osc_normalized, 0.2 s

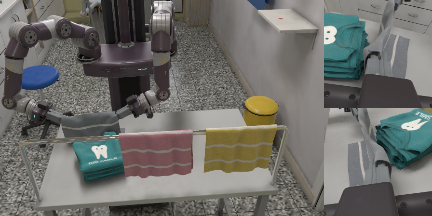R 420 -279 925, 23 90 -36, 97 -22 7, 2. L 424 -68 923, 17 -91 -38, -99 -15 -7, 3. Base. Camera 1500 10 1696, -82 9 -57, 12 99 -1

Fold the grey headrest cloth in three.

[-0.033, 0.004, -0.032, -0.027, -0.085, 0.042, 1.00, -0.034, 0.002, -0.030, 0.016, -0.092, -0.038, 1.00, 0.000, 0.000, 0.000]
